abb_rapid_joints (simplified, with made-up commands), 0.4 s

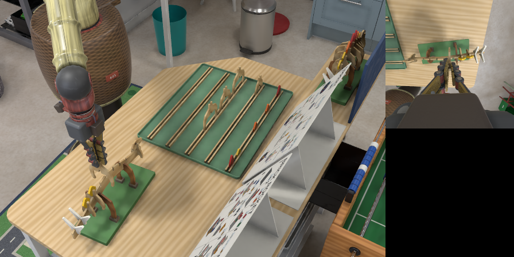R joints 30 42 18 58 1 62 -47, 682 -369 252, -1 1 -100, 30 -95 -1, 5. Torso joints 294. Base. Camera 1472 -710 1171, -53 47 -71, 69 72 -3
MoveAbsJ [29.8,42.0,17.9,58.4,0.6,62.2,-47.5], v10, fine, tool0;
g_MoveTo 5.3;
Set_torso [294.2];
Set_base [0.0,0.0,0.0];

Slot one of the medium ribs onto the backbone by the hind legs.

MoveAbsJ [30.5,44.6,18.5,57.3,0.1,59.8,-51.0], v100, fine, tool0;
g_MoveTo 0.0;
Set_base [0.0,0.2,0.0];
